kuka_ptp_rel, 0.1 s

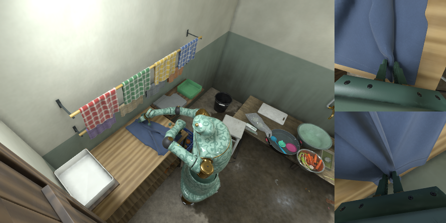R joints 62 36 -40 88 59 -91 99, 694 -302 829, 60 -7 -80, 55 76 35, 13. L joints 116 -24 -107 95 115 -90 109, 338 -159 831, 23 4 -97, -57 -80 -16, 19. Torso joints 213. Base. Camera 365 757 2275, 3 -65 -76, -99 -10 4

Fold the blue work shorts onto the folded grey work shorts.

R: PTP_REL {A1 0.33, A2 -0.28, A3 -0.20, A4 -0.40, A5 0.03, A6 -0.46, A7 -0.06}
R: GRIP(46.5)
L: PTP_REL {A1 0.12, A2 0.02, A3 0.09, A4 -0.02, A5 0.15, A6 -0.05, A7 -0.04}
L: GRIP(46.7)
